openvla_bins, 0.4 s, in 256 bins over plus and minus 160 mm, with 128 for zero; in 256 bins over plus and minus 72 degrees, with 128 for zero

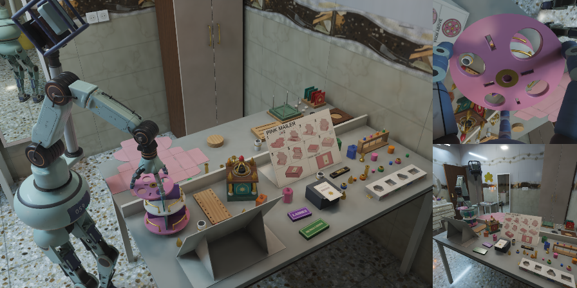R -250 168 1536, 2 83 56, -54 -46 70, 142, tips 0 -81 146, 75 44 143, -75 44 143. Base. Camera 1271, -4 -83 -56

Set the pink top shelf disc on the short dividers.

161 96 166 128 117 121 249 128 128 128 128 128 128 128 128 128 128 128 128
